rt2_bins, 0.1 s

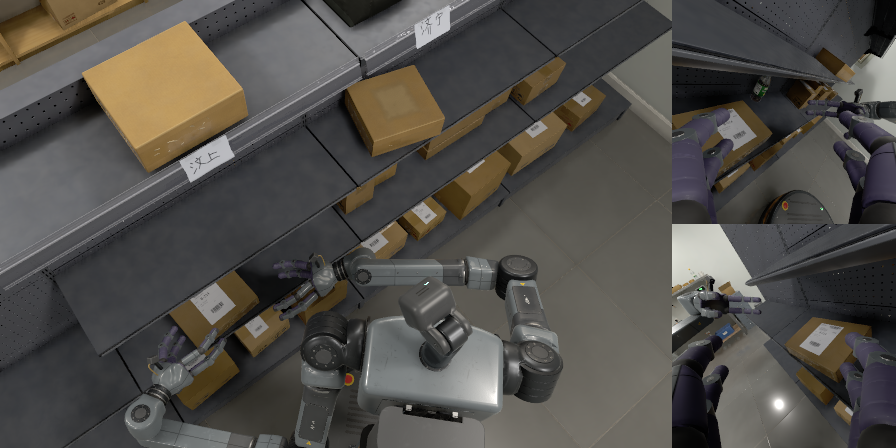R 294 408 263, -35 89 -29, 88 21 -43, 151, tips 22 -88 176, 22 88 176, -22 87 176, -22 -88 176. L 109 613 301, 93 -23 -29, -5 -86 51, 139, tips 22 79 176, 22 -79 176, -22 -79 176, -22 79 176. Camera -255 185 1919, 43 5 -90, 14 -99 1

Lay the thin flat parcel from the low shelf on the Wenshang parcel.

0 129 129 120 128 128 128 0 128 128 128 128 128 128 128 128 128 128 128 128 128 127 120 128 128 128 21 128 128 128 128 128 128 128 128 128 128 128 128
